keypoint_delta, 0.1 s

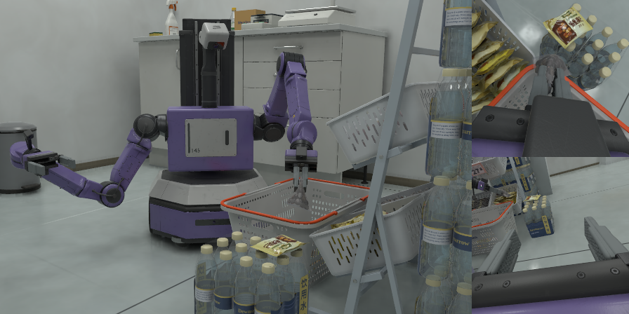R -558 291 1433, 78 7 -62, -62 4 -78, 94. L 185 321 1303, -11 64 -76, -99 -1 13, 12. Camera 665, 0 18 98, 100 0 0

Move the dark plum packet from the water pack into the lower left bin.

R500500500 L550498535531494488523494497
